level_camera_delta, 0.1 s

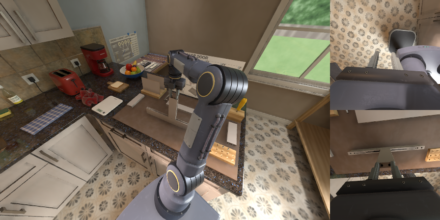R 54 413 539, 1 100 1, 88 0 -48, 32. L -394 465 -159, 0 100 0, 69 0 72, 36. Base. Head -46 45. Camera 1593, 0 70 71, 100 0 0

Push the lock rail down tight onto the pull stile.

R500502501500500500501 L500501500 B500500500
